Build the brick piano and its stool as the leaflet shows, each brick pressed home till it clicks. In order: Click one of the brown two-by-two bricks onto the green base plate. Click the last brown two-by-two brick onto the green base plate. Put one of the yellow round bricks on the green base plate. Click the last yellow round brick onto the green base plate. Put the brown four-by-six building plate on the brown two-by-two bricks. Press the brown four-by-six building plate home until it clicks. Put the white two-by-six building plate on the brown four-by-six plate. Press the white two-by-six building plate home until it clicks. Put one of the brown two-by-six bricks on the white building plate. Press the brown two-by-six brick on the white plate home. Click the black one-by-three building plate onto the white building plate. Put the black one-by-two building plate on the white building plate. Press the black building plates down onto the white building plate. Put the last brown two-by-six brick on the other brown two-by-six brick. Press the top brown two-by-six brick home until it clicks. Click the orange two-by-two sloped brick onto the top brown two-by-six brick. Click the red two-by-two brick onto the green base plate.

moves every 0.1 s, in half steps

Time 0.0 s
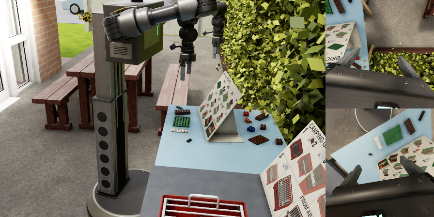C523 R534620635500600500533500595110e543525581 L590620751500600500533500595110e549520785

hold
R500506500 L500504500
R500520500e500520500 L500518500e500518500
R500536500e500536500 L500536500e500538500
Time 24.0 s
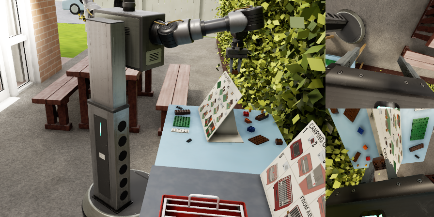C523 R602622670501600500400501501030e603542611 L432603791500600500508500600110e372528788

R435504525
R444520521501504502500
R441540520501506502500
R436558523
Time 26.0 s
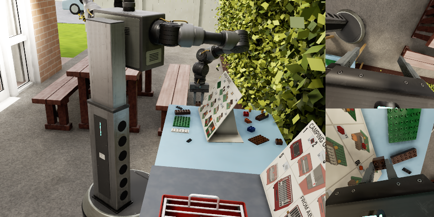C523 R559679685500600500400500503030e602577656 L432603791500600500508500600110e372528788

hold
hold
R500500500 B499500499
B493500489
B485500474
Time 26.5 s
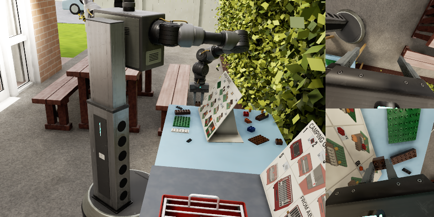C523 R559679683500600500400500504030e601577653 L433603791500600500509500600110e372528788

B479501464
R498498492 L500496491 B480501467
B489500482
R500500504 L500502504
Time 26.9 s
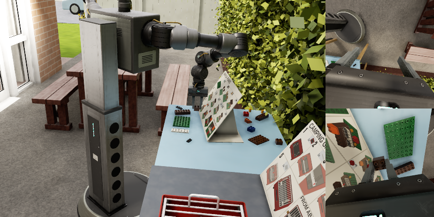C523 R555678666500600501401500512030e596577634 L440602784500600500518500598110e380528789

hold
hold
hold
hold
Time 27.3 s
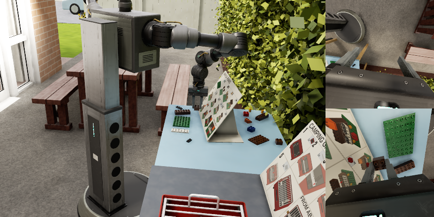C523 R556679669500600500401500512030e596577636 L440603787500600499517501599110e379528789

hold
hold
hold
hold
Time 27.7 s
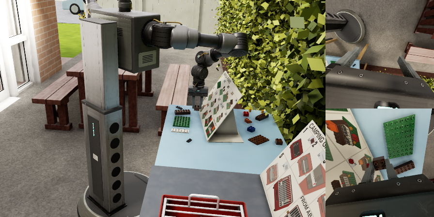C523 R556679669500600500401500512030e596577635 L440603786500600500517500599110e379528789

hold
R477504500
R455510502
R446516506
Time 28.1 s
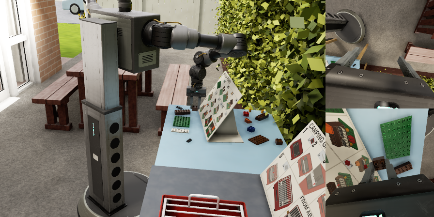C523 R552679668500600500401500512030e595579639 L440603786500600500517500599110e379528789

R451520507
R461528504
R473536501
R488538500
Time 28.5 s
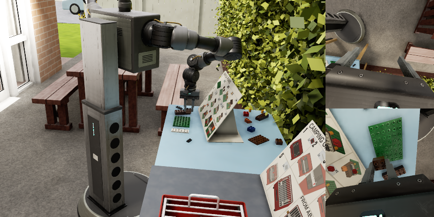C523 R544685670500600500401500512030e592585646 L439603786500600500517500599110e379528789

R496534500
R500520500
hold
R500500500
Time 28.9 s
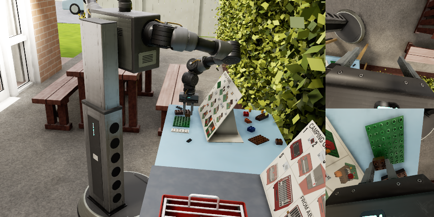C523 R543689670500600500401500512030e591589645 L440603786500600500517500599110e379528789

hold
hold
R500514500
R502524499
R502522499
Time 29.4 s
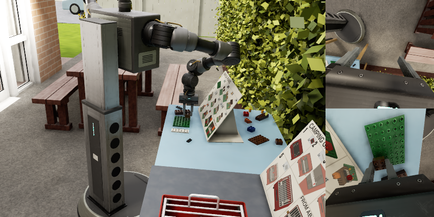C523 R543692670500600500401500512030e591591645 L440603786500600500517500599110e379528789

hold
hold
hold
hold
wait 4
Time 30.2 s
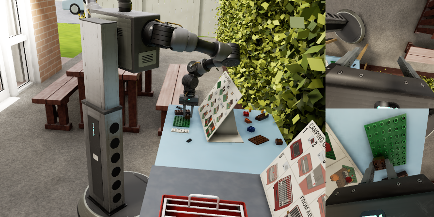C523 R543693670500600500401500512030e590592644 L440603786500600500517500599110e379528789

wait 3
R500502500
R498504501
R498504501
R500504500
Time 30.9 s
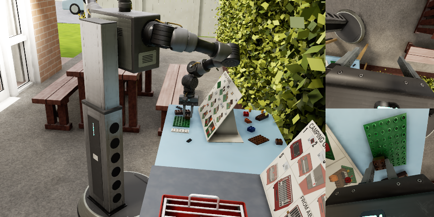C523 R543693670500600500401500512030e590593645 L440603786500600500517500599110e379528789

R502504499
R501508497
R499510498e498502504
R500512500
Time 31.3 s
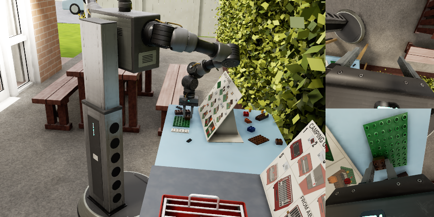C523 R543695670500600500401500512030e590593644 L440603786500600500517500599110e379528789

R500512500
R500512500
hold
R500504500
R500500500
R500498500
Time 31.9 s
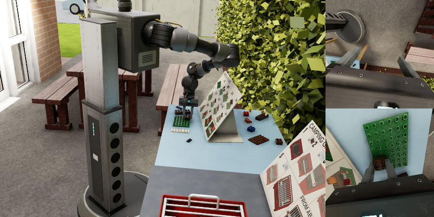C523 R543695670500600500401500512030e590593645 L440603786500600500517500599110e379528789

hold
hold
hold
hold
R500500500500500500510
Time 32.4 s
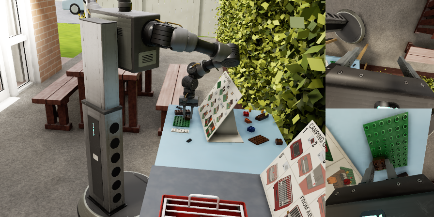C523 R543695670500600500401500512030e590593645 L440603786500600500517500599110e379528789

hold
hold
hold
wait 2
R499470498
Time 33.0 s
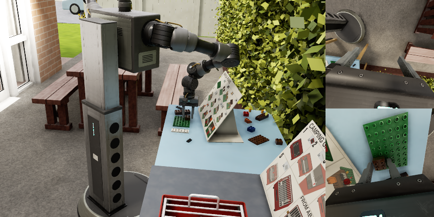C523 R543695670500600500401500512040e590593645 L440603786500600500517500599110e379528789

R500444493500500500504
R502438476500506500500
R503456450500512500506
R505478421500520500500
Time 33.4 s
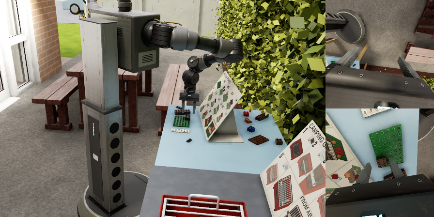C523 R543685665500600500401500516051e593586642 L439603786500600500517500599110e379528789

R509494398500524500506
R511502386500526500500e513518373
R509502379500528500506e506518349
R511502378500528500500
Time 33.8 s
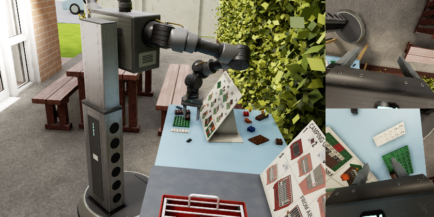C523 R546684641500600501406500535062e596589618 L440603786500600500517500599110e379528789

R509502379500528500507
R509502379498528501500
R509502379500528500506
R509500379500530500500
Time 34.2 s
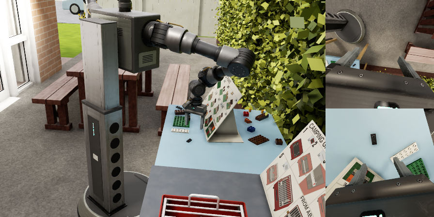C523 R548685617500600500415500553075e590585582 L440603786500600500517500599110e379528789

R510500381500530500507
R519500383500530500500
R530502384500532500507
R546502391500532500500
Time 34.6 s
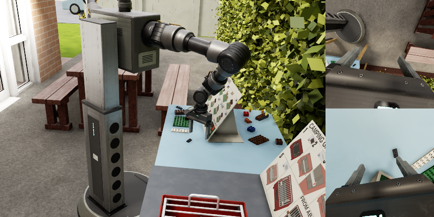C523 R552685594500600500428500570089e574573553 L440603786500600500517500599110e379528789

R562502398500534500504
R580502415502536499500
R594502430502536499500
R606500448500534500500
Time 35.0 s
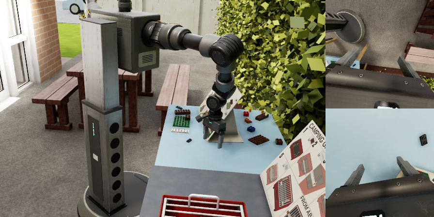C523 R569685577500600501447500585093e564564543 L440603786500600500517500599110e379528789

R613500463500532500505
R617502475500530500500
R618502481499530498503
R620502484497528499500
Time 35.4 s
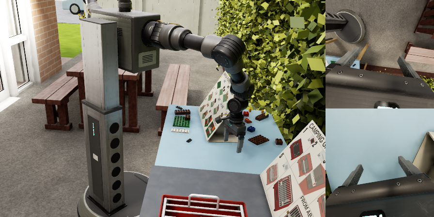C523 R592685572500600501466500594101e566565545 L440603786500600500517500599110e379528789

R620502484498528501503
R618502485500528500500
R617500484499528498500
R617500484499528498500
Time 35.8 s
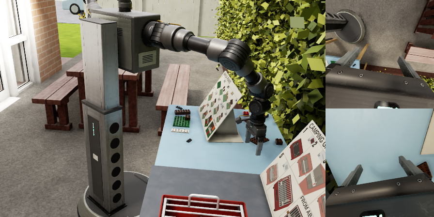C523 R615686569500600500485500599104e574570553 L440603786500600500517500599110e379528789

R618500485499528498505
R611502485499528498500e556540578
R603502487499524498500
R588500500499518494500
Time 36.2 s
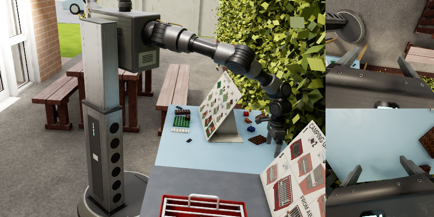C523 R637686567500600501503499600109e584578568 L440603786500600500517500599110e379528789

R562500515497512490500
R537500532496506484500
R522498543497502479500
R515498551499500478500
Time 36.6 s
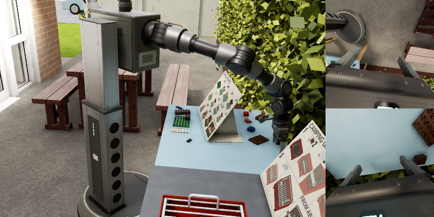C523 R644686574511599499507500600109e586580572 L440603786500600500517500599110e379528789

R514498552499500478500
R515498554499500478500
R515496554499500478500
R515496554499500478500
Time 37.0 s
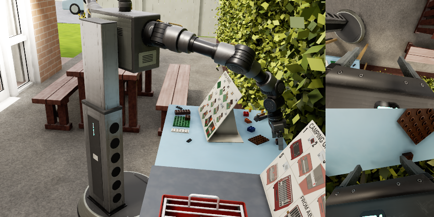C523 R647685584526597498507500600109e585578569 L440603786500600500517500599110e379528789

R514496552499500478500
R514496552499500478500
R515496551500500479500
R513498548499500482500
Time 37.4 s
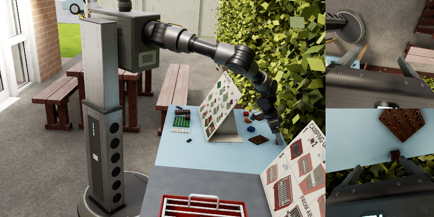C523 R650685594540592497507500600109e585579569 L440603786500600500517500599110e379528789

R512498541500500484500
R506498527499500489500
hold
hold
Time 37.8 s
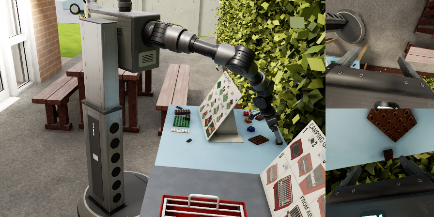C523 R651684599545589496507500600109e585580571 L440603786500600500517500599110e379528789

hold
hold
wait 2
R508514498500502500500e509504516
R514530497500504500500
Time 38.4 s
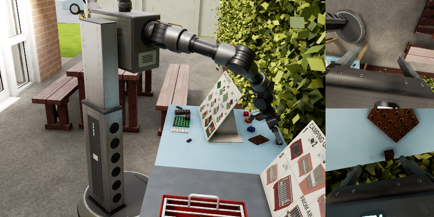C523 R652686598545589496508500600109e586580571 L439603786500600500517500599110e379528789

R520536498
R517534497500502500500
R515530498
R513526499
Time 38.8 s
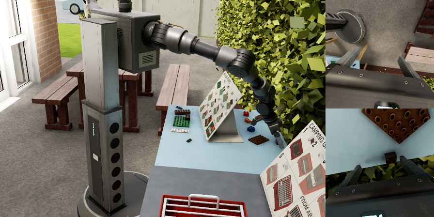C523 R656693598545589495509500600109e588585577 L440603786500600500517500599110e379528789

R512526500
R512522498
R509516500
hold
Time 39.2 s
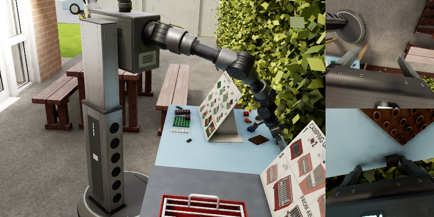C523 R658697598545589495509500600109e589589581 L440603786500600500517500599110e379528789

hold
hold
hold
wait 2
R500500500500500500460
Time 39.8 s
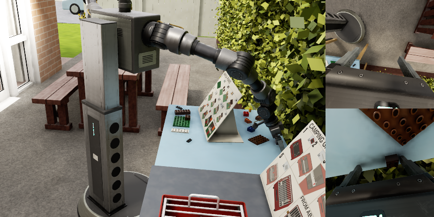C523 R658697598545589495509500600109e589589581 L440603786500600500517500599110e379528789

R500498500500500500460
R500498500500500500460
R500500500500500500460
R498500501500500500460
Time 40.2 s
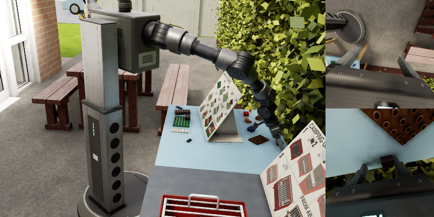C523 R658697598545589495509500600067e589589581 L440603786500600500517500599110e379528789

R498500501500500500460
R500500500500500500460
R499500498500500500460
R500500500500500500469
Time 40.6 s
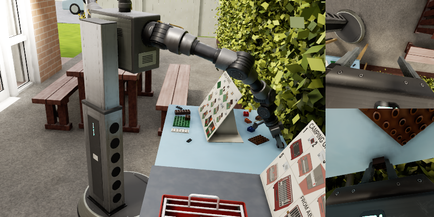C523 R658697598545589495509500600031e589589581 L440603786500600500517500599110e379528789

hold
R500500500
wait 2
R496492489
R490486478
R484486463
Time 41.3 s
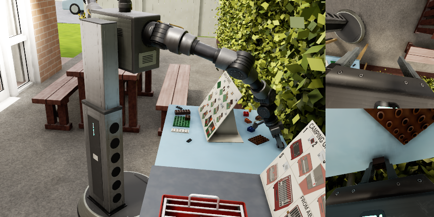C523 R657695596545589495509500600031e588587579 L440603786500600500517500599110e379528789

R478494453
R475500445
R475500445
R475500445
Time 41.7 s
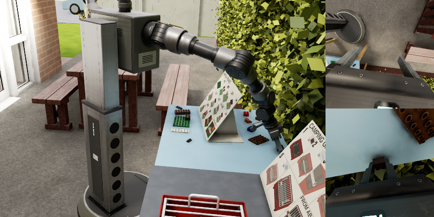C523 R652695586545589495510500600031e585585571 L440603786500600500517500599110e379528789

R473500444
R475500445
R475500445
R475500445
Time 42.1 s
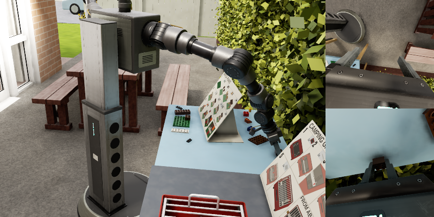C523 R647695575545589495509500600031e581582564 L440603786500600500517500599110e379528789

R476500449
R480500456
R484502468
R491508480
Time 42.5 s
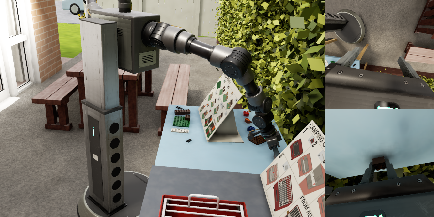C523 R643695566545589495509500600031e579580560 L440603786500600500517500599110e379528789

R495512491
R498510497
R499504498500502500500
hold
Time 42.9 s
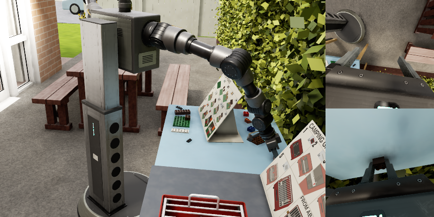C523 R643697565545589496509500600031e579581560 L440603786500600500517500599110e379528789

hold
R501500502500500500517
hold
hold
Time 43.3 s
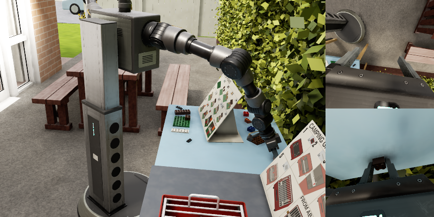C523 R643697565545589495510500599043e579581560 L440603786500600500517500599110e379528789

hold
hold
hold
R500490500501500513500
R500482500503500526500
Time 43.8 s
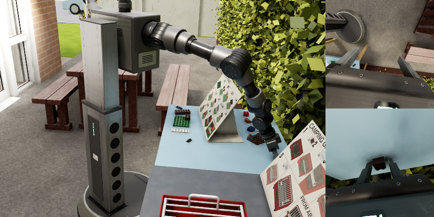C523 R643696565543590495510500599048e579581561 L440603786500600500517500599110e379528789

R502474499503500533500
R499474498504500535500e520494528
R500472500505500536500
R499472498503500537500
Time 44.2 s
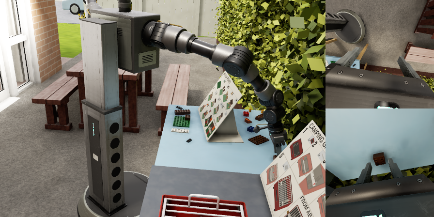C523 R643691565521598498510500599048e582580565 L440603786500600500517500599110e379528789

R497474499502500536500
R497474502502500531500
R499482503502500520500
hold
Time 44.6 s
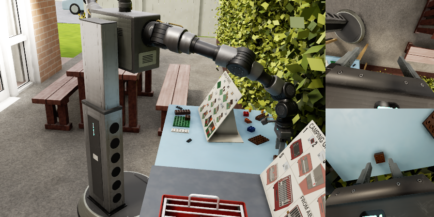C523 R643686565501600500510500600048e588583576 L440603786500600500517500599110e379528789

hold
hold
R500500500500464500500
R501500502500426500500
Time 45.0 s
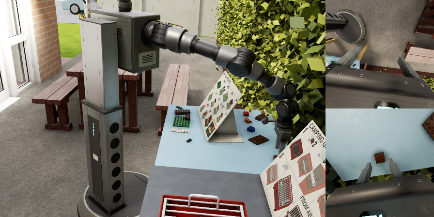C523 R642686565500600500502500600048e588584577 L440603786500600500517500599110e379528789

R501500502500406500500
R498500501500402500500
R499500498500402500500
R499498498500404500500
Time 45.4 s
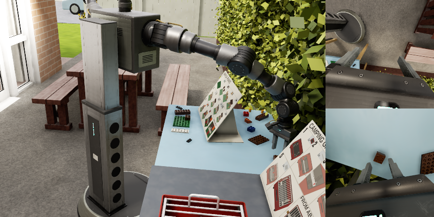C523 R642686565500600500441500580048e589582577 L440603786500600500517500599110e379528789

R500498500500404500500e497502499
R501500502500406500503
R500500500500428500500
R500500500500448500506
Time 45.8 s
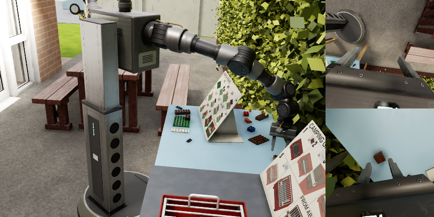C523 R643686565500600500405500532050e589582578 L440603786500600500517500599110e379528789

R500500500500462500500
R500500500499468498500
R500500500499480498500
R499500498500492500500
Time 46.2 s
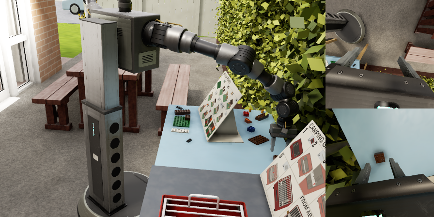C523 R642686565500600500401500510054e589581577 L440603786500600500517500599110e379528789

hold
hold
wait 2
R498498501
hold
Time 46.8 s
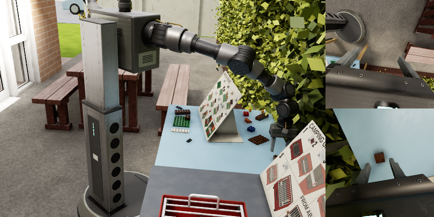C523 R642686565500600500400500510054e589581577 L440603786500600500517500599110e379528789

hold
hold
R500518500
R500536500500502500500
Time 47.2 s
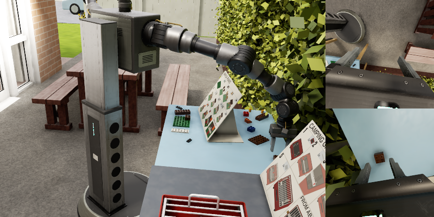C523 R642687565500600500400500510054e589582578 L440603786500600500517500599110e379528789

R500542500
R499536498
R500530500
R500526500
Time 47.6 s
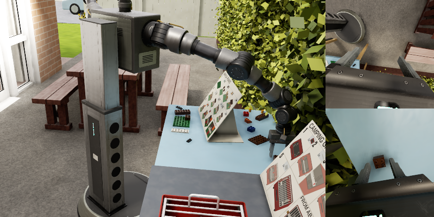C523 R642695565500600500401500511054e589589581 L440603786500600500517500599110e379528789

R500516500
hold
hold
R500500500
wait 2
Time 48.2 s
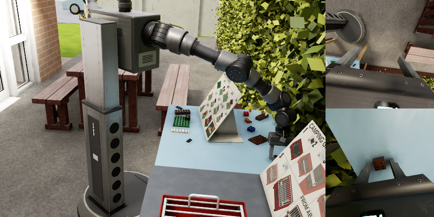C523 R642697565500600500401500511054e588592582 L440603786500600500517500599110e379528789

hold
R500500500500500500460
R500500500500500500460
R500500500500500500460
R500500500500500500461
